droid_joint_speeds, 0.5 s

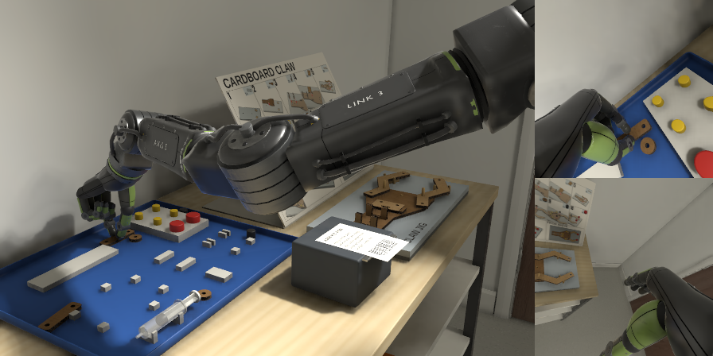R joints 115 46 -76 128 -93 100 -100, 380 -138 363, 0 0 -100, 100 0 0, 96, tips 15 -12 123, 21 106 124, 4 106 125, -13 107 122, -28 104 102. L joints 32 59 -22 56 47 -53 23, 510 651 22, 0 0 -100, -80 -60 0, 0, tips 16 -37 123, 17 -56 125, 7 -44 69, -10 -41 61, -21 -40 55. Torso joints 416. Base. Camera -465 675 450, 90 -28 -33, -29 -96 0

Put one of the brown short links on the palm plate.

[0.00, 0.00, 0.00, 0.00, 0.00, 0.00, 0.00, 0.00, 0.000, 0.000, 0.000, 0.000, 0.000, 0.000, 0.000, 0.000, 0.000, 0.000, 0.000, 0.000, 0.000, 0.000, 0.000, -0.01, 0.01, 0.00, 0.01, 0.01, 0.00, 0.01, 0.89, -0.002, 0.019, 0.003, -0.003, -0.023, 0.003, 0.000, 0.000, 0.011, 0.000, 0.004, 0.007, -0.002, -0.001, 0.003, 0.000, 0.000, 0.000, 0.000]
